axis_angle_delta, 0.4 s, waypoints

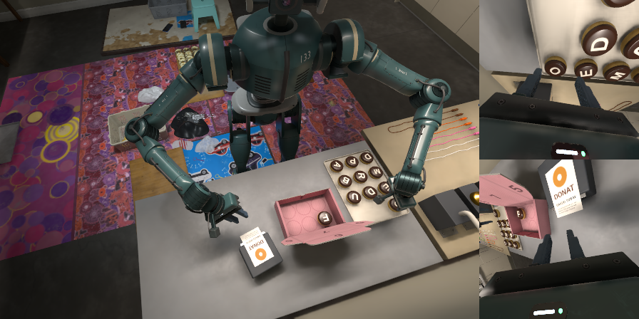R 484 -195 160, 15 55 -82, 22 -83 -52, 30. L 485 412 81, 0 38 -92, -100 4 1, 66. Base. Camera 688 -209 946, -48 5 -88, 14 99 -2

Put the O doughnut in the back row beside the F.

right position: 0.0 0.0 0.0
left position: 0.7 3.0 -0.5; rotation: -0.03 -0.03 1.00 4.2
base: 0.0 0.0 0.0
